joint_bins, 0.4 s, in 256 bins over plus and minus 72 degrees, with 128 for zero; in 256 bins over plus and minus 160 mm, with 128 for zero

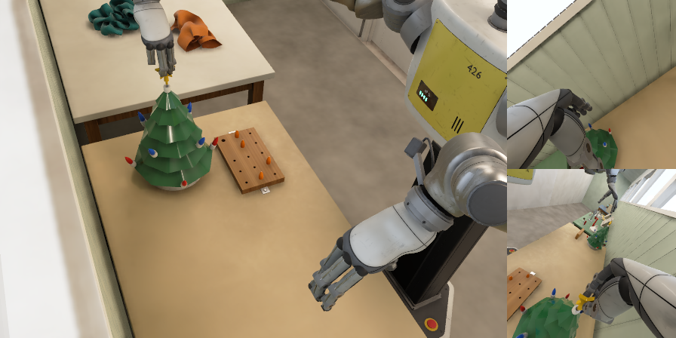R joints 60 68 -34 85 114 -90 -53, 648 -373 364, 0 -1 -100, 10 100 -1, 4, tips 17 39 134, 26 59 135, 7 60 135, -11 47 60. L joints 77 87 -52 113 -98 77 -133, 563 300 442, 0 0 -100, -100 0 0, 104, tips 9 10 133, 25 -112 135, 6 -113 135, -11 -113 131. Torso joints 801. Base. Camera 875 543 1059, -31 -59 -75, -91 41 6

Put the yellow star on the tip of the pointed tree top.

126 128 128 129 127 130 127 0 128 128 128 128 128 128 128 128 128 128 128 128 128 128 128 128 128 128 128 255 128 128 128 128 128 128 128 128 128 128 128 128 128 128 128 128
